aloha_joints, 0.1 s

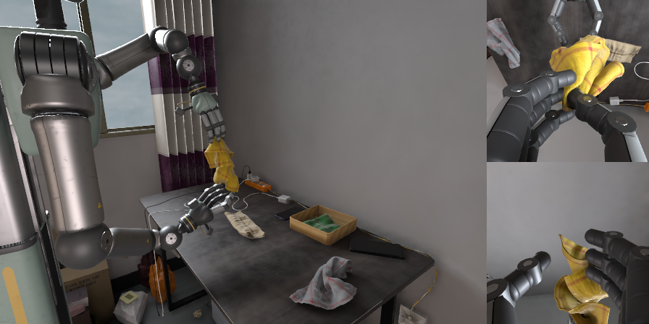R joints -3 14 -62 81 66 32 -64, 479 -55 932, 90 12 41, -14 99 1, 37, tips 0 -28 145, 23 27 147, 0 27 147, -23 27 146. L joints 119 13 -101 117 -69 6 105, 460 -41 1133, 27 -15 -95, 3 99 -14, 0, tips 0 7 145, 23 -1 145, 0 -9 148, -23 3 145. Torso joints 811. Base. Camera 147 -872 1255, 43 87 -23, 89 -45 -4
[2.082, 0.223, -1.761, 2.041, -1.202, 0.100, 1.836, 0.00, 0.000, 0.007, 0.145, 0.023, -0.001, 0.145, 0.000, -0.009, 0.148, -0.023, 0.003, 0.145, -0.048, 0.240, -1.084, 1.405, 1.157, 0.563, -1.121, 0.30, 0.000, -0.028, 0.145, 0.023, 0.027, 0.147, 0.000, 0.027, 0.147, -0.023, 0.027, 0.146, 0.811, 0.000, 0.000, 0.000]

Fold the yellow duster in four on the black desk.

[2.082, 0.223, -1.761, 2.041, -1.202, 0.100, 1.836, 0.00, 0.000, -0.002, 0.141, 0.023, 0.000, 0.144, 0.000, 0.002, 0.144, -0.023, 0.003, 0.145, -0.043, 0.218, -1.076, 1.371, 1.155, 0.575, -1.111, 0.45, 0.000, -0.039, 0.145, 0.023, 0.038, 0.147, 0.000, 0.038, 0.147, -0.023, 0.038, 0.146, 0.811, 0.000, 0.000, 0.000]
